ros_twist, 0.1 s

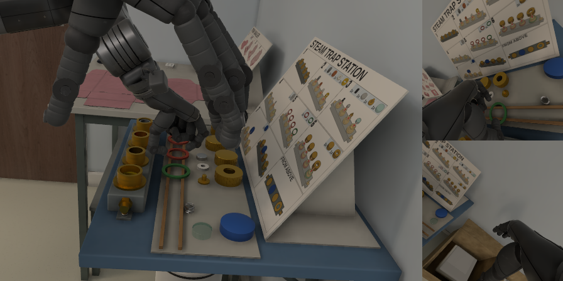R 472 -340 283, 0 0 -100, 100 0 0, 96, tips 15 -12 123, 21 106 124, 4 106 125, -13 107 122, -28 104 102. L 527 43 59, 0 -1 -100, -91 -41 0, 24, tips 16 -19 107, 17 -73 108, 6 -44 74, -10 -40 66, -21 -39 59. Base. Camera 478 -603 386, 15 90 -41, 99 -12 11

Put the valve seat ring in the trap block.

right_twist: {linear: {x: 0.000, y: 0.000, z: 0.000}, angular: {x: 0.00, y: 0.00, z: 0.00}}
right_gripper: {position: 0.096}
right_thumb: {thumb_x: 0.000, thumb_y: 0.000, thumb_z: 0.000}
right_index: {index_x: 0.000, index_y: 0.000, index_z: 0.000}
right_middle: {middle_x: 0.000, middle_y: 0.000, middle_z: 0.000}
right_ring: {ring_x: 0.000, ring_y: 0.000, ring_z: 0.000}
right_little: {little_x: 0.000, little_y: 0.000, little_z: 0.000}
left_twist: {linear: {x: 0.109, y: 0.093, z: -0.037}, angular: {x: 0.02, y: 0.01, z: 1.58}}
left_gripper: {position: 0.024}
left_thumb: {thumb_x: -0.006, thumb_y: 0.026, thumb_z: -0.003}
left_index: {index_x: 0.002, index_y: 0.019, index_z: 0.000}
left_middle: {middle_x: 0.000, middle_y: 0.000, middle_z: -0.011}
left_ring: {ring_x: 0.000, ring_y: 0.000, ring_z: -0.011}
left_little: {little_x: 0.000, little_y: 0.000, little_z: 0.000}
cmd_vel: {linear: {x: 0.000, y: 0.000}, angular: {z: 0.00}}
